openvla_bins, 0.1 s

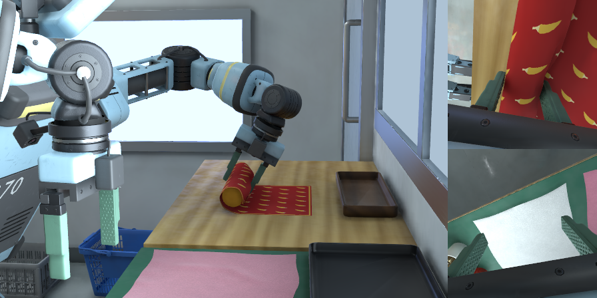R -160 118 787, 1 98 18, 29 -17 94, 110. L 35 74 1552, -45 87 21, 88 47 -2, 50. Base. Camera 391, -1 -98 -18

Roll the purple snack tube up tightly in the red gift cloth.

128 128 128 128 128 128 255 128 130 128 129 127 136 110 128 128 128
